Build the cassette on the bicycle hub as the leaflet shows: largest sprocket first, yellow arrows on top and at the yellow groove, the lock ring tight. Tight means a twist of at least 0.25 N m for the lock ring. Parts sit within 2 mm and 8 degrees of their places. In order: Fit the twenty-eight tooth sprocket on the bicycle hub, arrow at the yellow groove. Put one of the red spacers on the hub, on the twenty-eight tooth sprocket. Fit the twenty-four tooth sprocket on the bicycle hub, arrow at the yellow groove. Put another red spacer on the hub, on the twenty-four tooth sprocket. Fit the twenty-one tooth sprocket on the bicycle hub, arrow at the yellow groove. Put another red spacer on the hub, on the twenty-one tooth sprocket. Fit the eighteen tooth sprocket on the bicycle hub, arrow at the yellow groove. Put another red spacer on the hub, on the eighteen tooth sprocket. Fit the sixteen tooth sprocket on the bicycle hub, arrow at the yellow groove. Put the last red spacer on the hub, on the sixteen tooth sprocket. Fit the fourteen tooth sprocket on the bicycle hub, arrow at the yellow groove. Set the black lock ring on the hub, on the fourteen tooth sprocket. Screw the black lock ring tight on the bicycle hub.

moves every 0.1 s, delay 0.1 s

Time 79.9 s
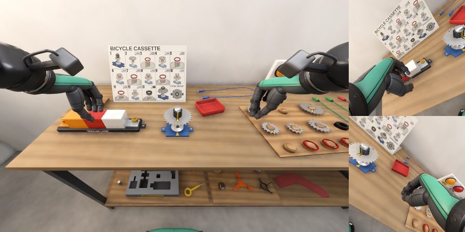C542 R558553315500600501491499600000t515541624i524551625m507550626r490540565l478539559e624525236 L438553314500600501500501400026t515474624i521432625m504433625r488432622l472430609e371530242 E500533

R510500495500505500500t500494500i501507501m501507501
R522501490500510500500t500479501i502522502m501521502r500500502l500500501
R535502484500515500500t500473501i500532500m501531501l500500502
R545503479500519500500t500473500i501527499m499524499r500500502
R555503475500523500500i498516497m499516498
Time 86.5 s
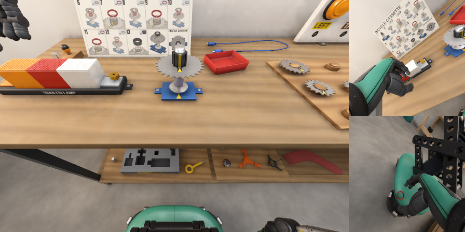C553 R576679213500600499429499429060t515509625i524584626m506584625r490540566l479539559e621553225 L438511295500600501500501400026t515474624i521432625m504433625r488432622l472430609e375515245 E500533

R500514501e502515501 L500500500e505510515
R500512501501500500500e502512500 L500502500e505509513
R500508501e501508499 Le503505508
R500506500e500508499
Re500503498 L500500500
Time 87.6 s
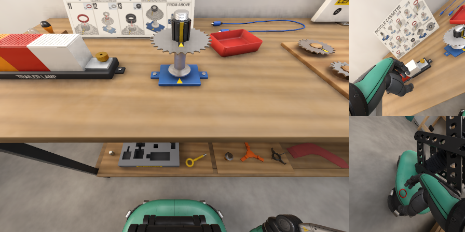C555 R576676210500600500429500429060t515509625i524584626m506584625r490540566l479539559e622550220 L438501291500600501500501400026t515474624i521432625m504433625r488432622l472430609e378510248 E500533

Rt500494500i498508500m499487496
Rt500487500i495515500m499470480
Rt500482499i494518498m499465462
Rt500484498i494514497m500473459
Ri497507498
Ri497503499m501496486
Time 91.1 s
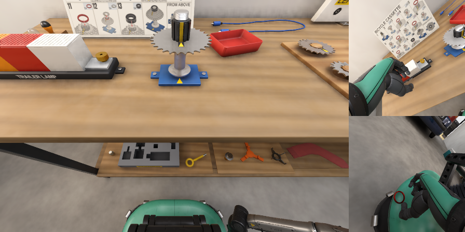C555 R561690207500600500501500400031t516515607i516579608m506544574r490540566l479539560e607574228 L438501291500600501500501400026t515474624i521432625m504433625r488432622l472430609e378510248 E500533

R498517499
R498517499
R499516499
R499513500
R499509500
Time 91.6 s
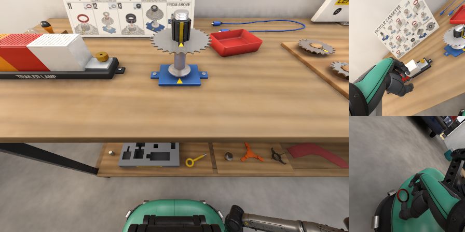C555 R561698206500600500501500400031t516515607i516579608m506544574r490540566l479539560e602579227 L438501291500600501500501400026t515474624i521432625m504433625r488432622l472430609e378510248 E500533

R500506500
hold
hold
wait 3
R501500501
R502500501
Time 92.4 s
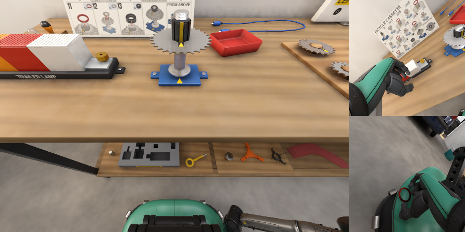C555 R561700206500600500501500400031t516515607i516579608m506544574r490540566l479539560e600581227 L438501291500600501500501400026t515474624i521432625m504433625r488432622l472430609e378510248 E500533

R502500501
hold
hold
Rt500502499i500497500
Rt500505499i500495500
hold
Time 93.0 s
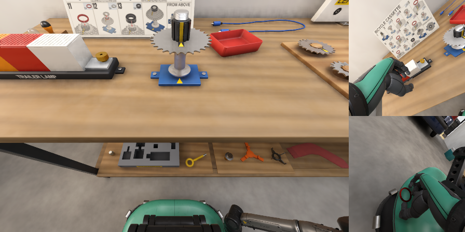C555 R561700207500600500501500400030t516516607i516578608m506544574r490540566l479539560e600581227 L438501291500600501500501400026t515474624i521432625m504433625r488432622l472430609e378510248 E500533

Rt501505500i501495500
Rt500501500i500499500
Rt500501500i500497499m500500499r500500499l500500499
Rt500499500i500498500m500499500r500500501l501500500
Ri500499500r500500501l501500500
Rt500502499i500497499m500500499r500500499l500500499
Rt500501500i500499500m500501500r500500499l499500500
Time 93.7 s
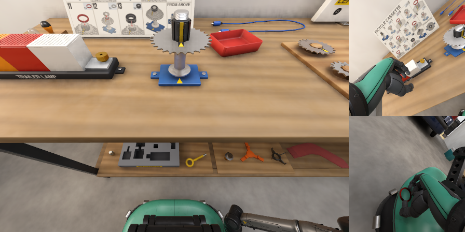C555 R561700207500600500501500400021t516521606i517570607m506543574r490540566l479539559e600581227 L438501291500600501500501400026t515474624i521432625m504433625r488432622l472430609e378510248 E500533

Rt500503499i500497499m500500499l500500499
Rt501501500i500501500m500500501r500500501l500500501
hold
hold
hold
R501501500
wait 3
Rt499494500i499506500
Rt499492501i499508501
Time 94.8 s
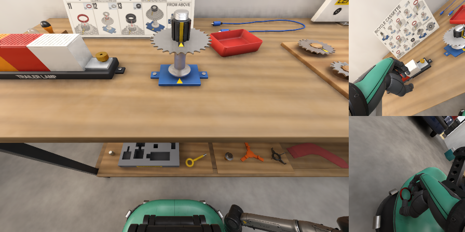C555 R561701207500600500501500400019t517523606i517571607m506544574r490540566l478539560e600581227 L438501291500600501500501400026t515474624i521432625m504433625r488432622l472430609e378510248 E500533

hold
hold
hold
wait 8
R499495500
R499490500
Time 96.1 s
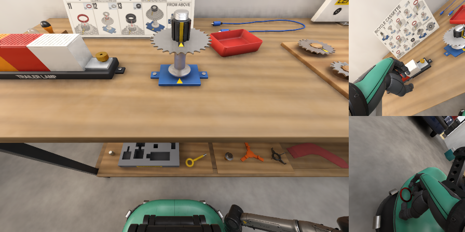C555 R561701207500600500501500400031t516515607i516579608m506544574r490540566l478539560e600581227 L438501291500600501500501400026t515474624i521432625m504433625r488432622l472430609e378510248 E500533

R500484500
R500481500
R500481500e512489504
R500484500 Le501499500
R500491500
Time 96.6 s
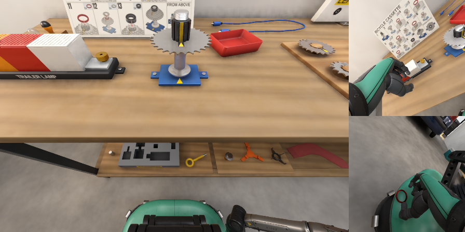C556 R561693207500600501501501400031t516515607i516579608m506544574r490540566l478539560e605576228 L438501291500600501500501400026t515474624i521432625m504433625r488432622l472430609e378510248 E500533

hold
hold
R500500500
Rt512499500i504494503
Rt513499500
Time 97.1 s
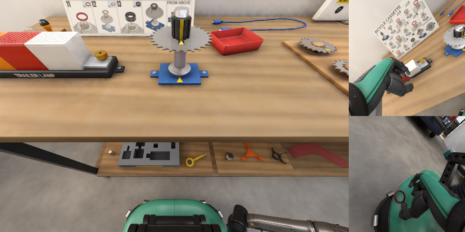C556 R561690206500600500501500400031t516515607i516579608m506544574r490540566l478539560e606574228 L438500290500600501500501400026t515474624i521432625m504433625r488432622l472430609e378510248 E500533

Rt513499500i505489497
Rt513499499i504488496
Rt513499498i503488495
Rt513500497i501489494
Rt512500497i499490494
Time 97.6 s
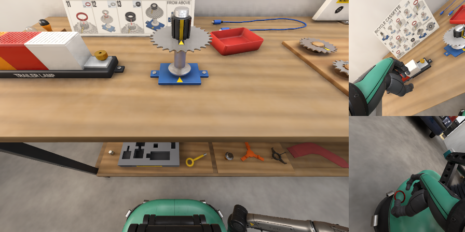C556 R561690206500600500501500400025t539513606i523562606m506544574r490540566l478539560e606574228 L438500290500600501500501400026t515474624i521432625m504433625r488432622l472430609e378510247 E500533

Rt512501496i499490493
Rt512501496i499491493
Rt512501495i499492492
Rt512502495i499493492
Rt511502494i499493491
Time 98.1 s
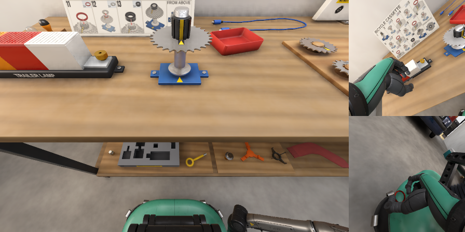C556 R561690206500600500501500400016t557514600i521548594m506544574r490540566l478539560e606574228 L438500290500600501500501400026t515474624i521432625m504433625r488432622l472430609e378510247 E500533

Rt511503493i499494491
Rt497502501i500505505
R500499500t468502511i498529519
R500498500t453497514i496533522
R500498500t460496511i495525513
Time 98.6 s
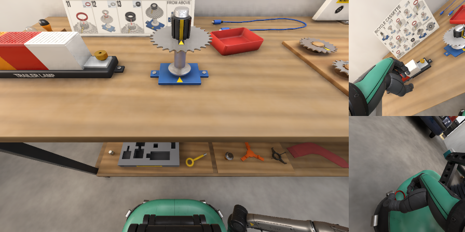C556 R561690206499600500501500400019t549517603i520557601m506544574r490540566l478539560e606574228 L438500290500600501500501400026t515474624i521432625m504433625r488432622l472430609e378510247 E500533

Ri496516505
Ri498508502
Rt495500500
Rt497503497i500498498
R499501503500495500500t499509497i502491498
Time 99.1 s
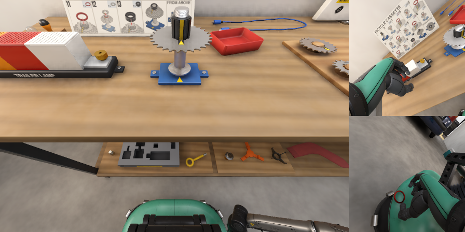C556 R561689206500600500501500400034t517513610i515580610m506544574r490540566l478539560e607574228 L438500290500600501500501400026t515474624i521432625m504433625r488432622l472430609e378510247 E500533

R498503506500489499500t501512497i502488498
R497504508499485499500t501511498
R496504507499485500500t501508499i501494499
R497504508500486500500t500499500i500498499
R498504507500487500500t500502499i501492497m500500498r500500498l501500498
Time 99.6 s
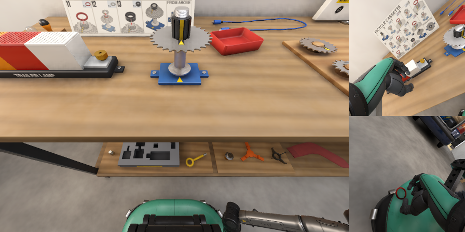C556 R560691210500600500521500402014t517527606i518567608m506544574r490540566l478539560e603577231 L438500290500600501500501400026t515474624i521432625m504433625r488432622l472430609e378510247 E500533

R498503505500491500500t500497500i500498500m499500500r500500499l501500500
Rt500503500m500500501r500500501
Rt500505499i500497500m500500501r500501500l500501500
Rt501512496i502490496m500500497r500500497l500500498
Rt500499500i500500501m500500499r499500500l500500501
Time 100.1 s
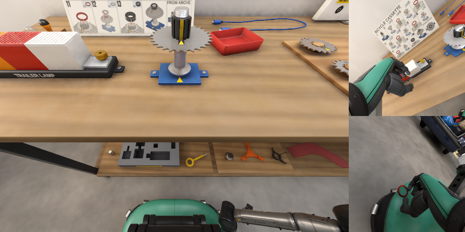C556 R559692211500600500531500405009t517529606i518563607m506543574r490541566l479539559e600580232 L438500290500600501500501400026t515474624i521432625m504433625r488432622l472430609e378510248 E500533

Rt500497502i499505502m500500501r500499501l500499501
Rr500500502
hold
Rt512499500i503494502
Ri503492499
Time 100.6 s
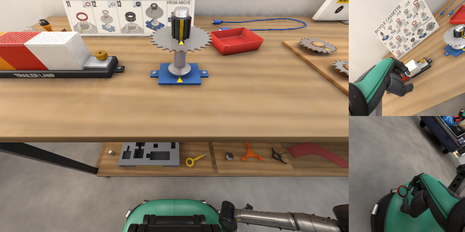C556 R559692211500600500531500405011t518528607i517565608m506543574r490540566l478539560e600579232 L438500290500600501500501400026t515474624i521432625m504433625r488432622l472430609e378510248 E500533

Rt512499499i503491498
Rt511499498i502490496
Rt511499498i501491497
Rt510500498i500491497
Rt510500498i499492496
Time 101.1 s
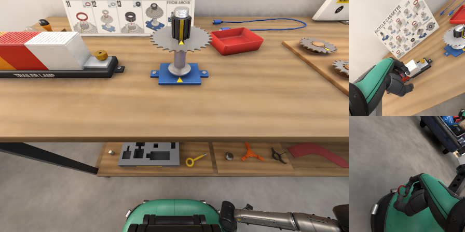C556 R559692211500600500531500405005t538527605i522551605m506543574r490540566l478539560e600579232 L438500290500600501500501400026t515474624i521432625m504433625r488432622l472430609e378510247 E500533

Rt510500498i499492496
Rt510500497i499492495
Rt509501496i499492495
Rt509501496i499492495
Rt509501496i499492495
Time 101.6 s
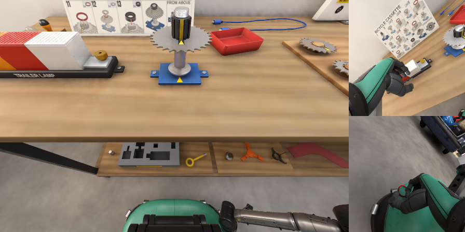C556 R559692211500600500531500405000t552527601i520538598m506543574r490540566l478539560e600579232 L438500290500600501500501400026t515474624i521432625m504433625r488432622l472430609e378510247 E500533

Rt509501495i499494495
Rt509502495
Rt508502495
R500505499
R500510498
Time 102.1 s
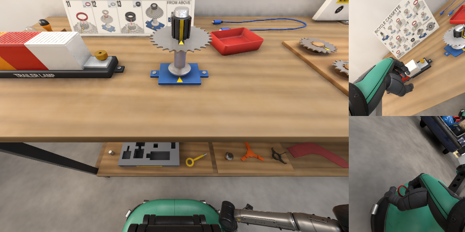C556 R559692211500600500531500405000t566530593i519531593m506543574r490540566l478539560e600579232 L438500290500600501500501400026t515474624i521432625m504433625r488432622l472430609e378510247 E500533

R500514497
R500515498
R500514498
R500511499
R500508500
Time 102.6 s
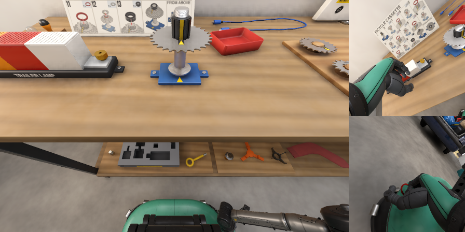C556 R559699210500600500531500405000t567530592i519531593m506543574r490540566l479539560e596583232 L438500290500600501500501400026t515474624i521432625m504433625r488432622l472430609e378510247 E500533

R500506500
R500504500
hold
hold
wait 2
Rt479500511i500524514
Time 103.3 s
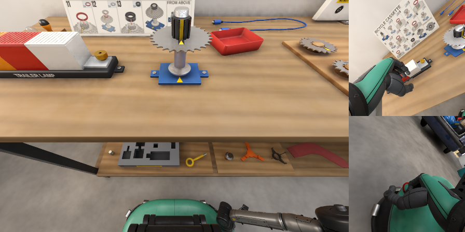C556 R559702210500600500531500405000t567530592i519531593m506543574r490540566l479539560e594584231 L438500290500600501500501400026t515474624i521432625m504433625r488432622l472430609e378510247 E500533

Rt456498514i500533515
Rt455498512i498529512
Ri496521506
R500502499t486500501i497516505
Rt493500500i497513504
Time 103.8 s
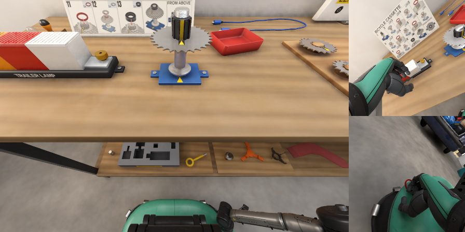C556 R560701211500600500531500405008t521528606i519560605m506543574r490540566l478539560e595584232 L438500290500600501500501400026t515474624i521432625m504433625r488432622l472430609e378510248 E500533

Rt495500500i497513504
Rt496499500i497511505
Ri497510505
Rt501500500
R500501498t503500500i497510505
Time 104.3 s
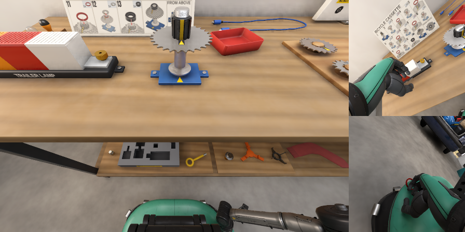C556 R559701211500600499531499405011t514528606i518566605m506543574r490540566l478539560e595584232 L438500290500600501500501400026t515474624i521432625m504433625r488432622l472430609e378510247 E500533

R500498498i497510506
R500496498
R501494498i498505503
R500490499i499500501
R500486500i501493498
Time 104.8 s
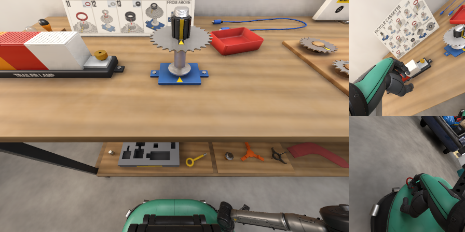C556 R559699210500600499531499405016t517528606i516575611m506543574r490540566l478539560e596583232 L438500290500600501500501400026t515474624i521432625m504433625r488432622l472430609e378510248 E500533

R500486501i502491496
R500488500
R500492500
hold
Ri500499500
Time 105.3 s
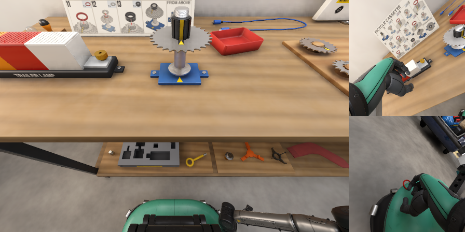C556 R559693210500600500531500405011t518528606i518566608m506543574r490540566l478539560e600580232 L438500290500600501500501400026t515474624i521432625m504433625r488432622l472430609e378510248 E500533

hold
R500500499t499496500i499503500
R501499496500504500500i499504500
R502499492500508500500
R503500489500511500500
R503500488500512500500t500499500
R503500488500512500500
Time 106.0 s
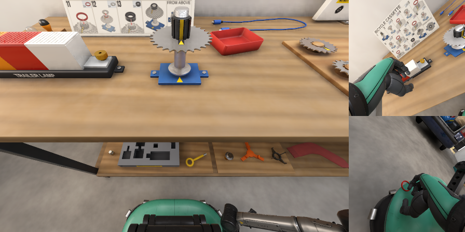C556 R560693208500600500522500402017t517525606i517570608m506543574r490540566l478539560e601579230 L438500290500600501500501400026t515474624i521432625m504433625r488432622l472430609e378510247 E500533

R502499488500512500500
R502499489500512500500
R503499489500512500500
R502500493501509500500
hold
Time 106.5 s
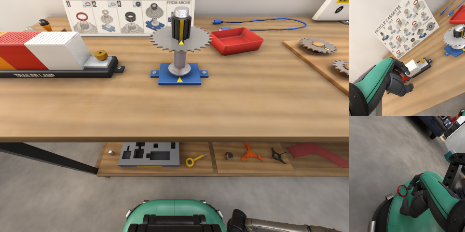C556 R561693202500600500501500400017t517524606i517570608m506543574r490540566l478539560e605577226 L438500290500600501500501400026t515474624i521432625m504433625r488432622l472430609e378510248 E500533

hold
hold
hold
Rt512499500i503494503
Ri504489495
Rt512499500i504489495
